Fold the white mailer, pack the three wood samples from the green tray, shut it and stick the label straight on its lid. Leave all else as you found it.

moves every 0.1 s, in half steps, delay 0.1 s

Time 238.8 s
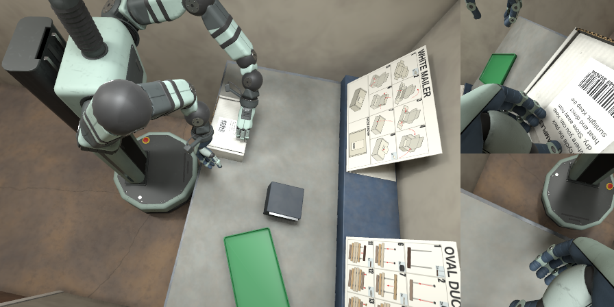C568 R494694316559558444448580528040t512513605i517565605m503566605r490566602e458594305 L519715359503600500519499598033t513483605i518438606m504436605r489437602e483623413

R508500500 Lt500509500
Lm499498501
Lt500505500
hold
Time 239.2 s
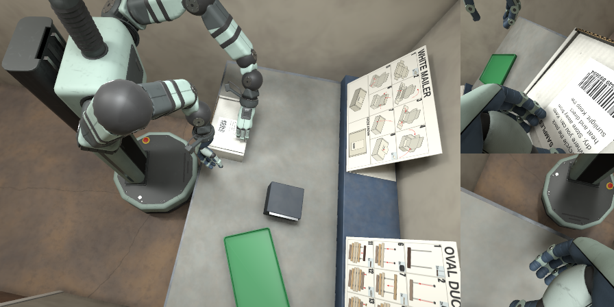C568 R495694316559558443447580528040t512513605i517565605m503566605r490566602e458594305 L519715359503600500519500598040t512489605i518437605m503436605r489437602e483623413

Lt500500501m500499501
L500510508506490502500
L496486506508478504500t500498500
L476478508506478504500t500497499m500501500
L450480511t500496499i500501499m500502499
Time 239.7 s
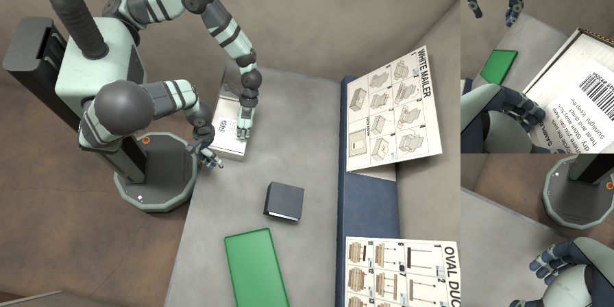C568 R496694316558558444447580528040t512513605i517565605m503566605r490566602e458594305 L519714360500600503510497599040t512488605i516436606m503435606r489437602e480618413

L430490517i501501499m500502499e478460516
L430494517t500498500e484468520
L452512513i501500500
L480536508m500501500
